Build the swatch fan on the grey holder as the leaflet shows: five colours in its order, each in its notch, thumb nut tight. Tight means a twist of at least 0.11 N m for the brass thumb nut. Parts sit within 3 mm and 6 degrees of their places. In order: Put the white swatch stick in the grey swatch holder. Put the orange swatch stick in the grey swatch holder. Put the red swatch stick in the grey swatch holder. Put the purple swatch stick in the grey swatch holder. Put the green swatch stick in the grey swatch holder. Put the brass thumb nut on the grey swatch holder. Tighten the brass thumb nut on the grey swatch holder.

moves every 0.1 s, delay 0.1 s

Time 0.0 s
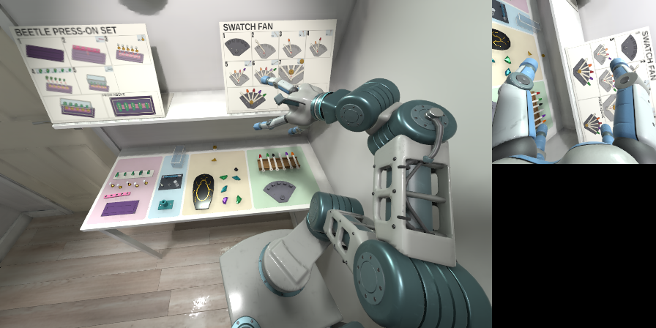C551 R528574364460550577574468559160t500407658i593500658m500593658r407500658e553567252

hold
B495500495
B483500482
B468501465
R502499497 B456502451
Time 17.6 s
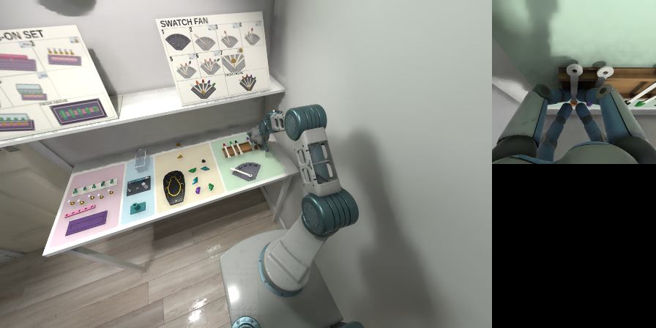C551 R515676441479582553413460529013t500482656i517500656m500514655r485500655e545579352

hold
Ri493500497m500499499r501500499
Rt500502499i495500498m500501500r499500500
Rt500503499i494500497m500499500r501500500
Rt500504498i492500496m500497499r503500499
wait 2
R498492495
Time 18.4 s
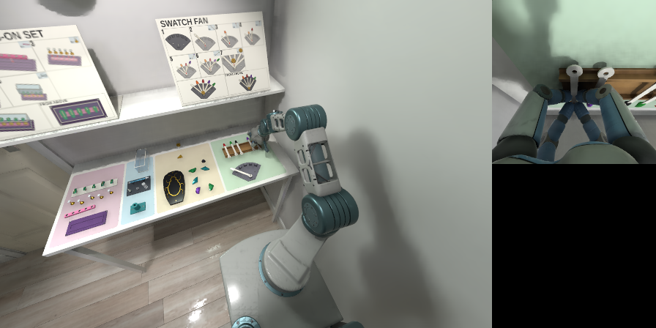C551 R515677441479582553413460529009t500483656i517500656m500511653r489500653e545579352

R496484489
R491479478501498500500t500502499i496500498m500502500r498500500
R487482466501496500500t500500501i499500500m500505502r495500502
R485487457501492501500m500504501r496500501
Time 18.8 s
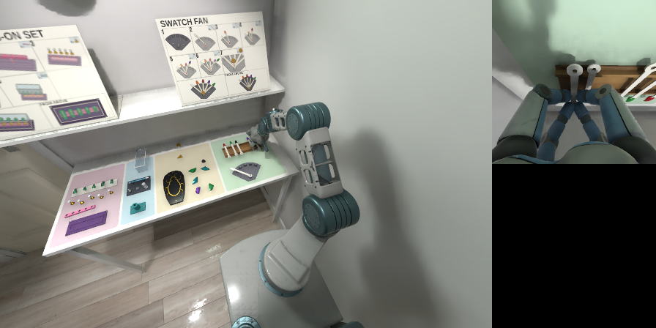C551 R512670434478582554413459526011t500482656i517500656m500513654r488500654e545571344

R484491453502488502500t500502500i497500499m500501501r499500501
R484495453503485502500t500504498i495499497m500498499r502500499
R482497452503484502500i494499497m500496499r503500499
R482499452502484502500t500505497i493499496m500496498r504500498e509492476
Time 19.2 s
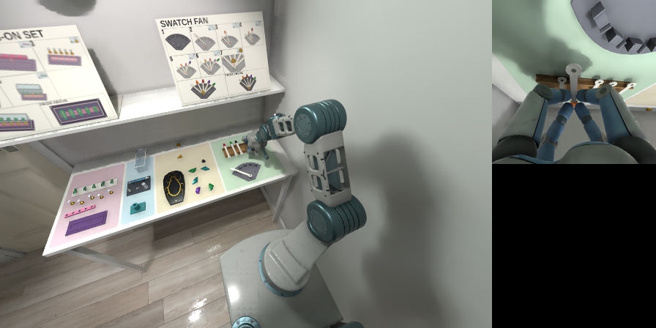C551 R505667415467579552410457509013t500482657i517500656m500514654r486500654e549564332

R482500452502486502500i492499496m500496498r504500498e507493475
R484501455501490502500i492499496
R484503459500494501500t500502499i496499498m500501500r499500500
R488505469t500503499i495499498m500501500r499500500
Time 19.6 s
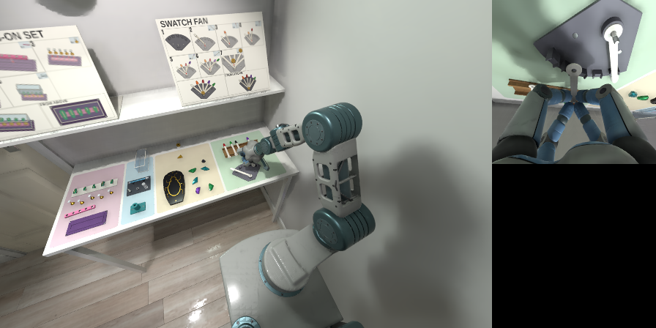C551 R498667397457577548411455493010t500483656i517500655m500512653r488500653e550562325

R492506479t500501500i499499500m500504502r496500502
R496505491500500500500i499499500
R499502497t500501500i499499500
Ri497499499m500501501r499500501
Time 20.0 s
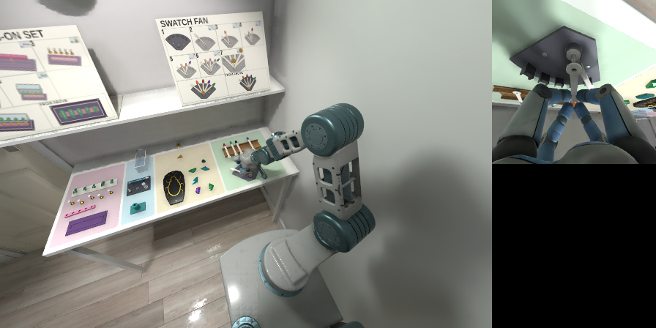C551 R495669387456577547411455491014t500482657i518500656m500515655r485500655e548561321

hold
hold
R500503501498500499500
R500506501497500497500t500503499i497499499m500499500r501500500
